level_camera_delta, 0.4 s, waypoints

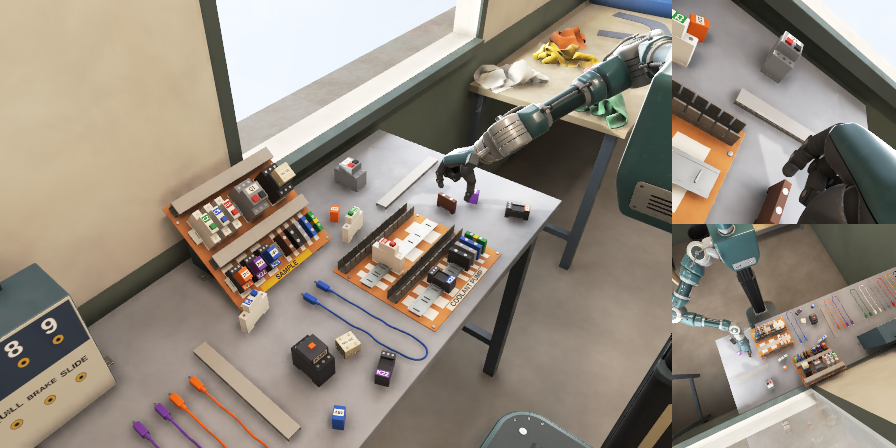R 271 788 1037, 0 100 0, -69 -1 72, 42, tips 15 8 124, 15 85 125, 7 44 75, -10 40 66, -21 39 59. Base. Camera 883, -2 65 76, 100 3 0

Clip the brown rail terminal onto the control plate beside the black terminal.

R498526544500503499501t500500500i500500500m500500500r500501500l500500499 B500500500
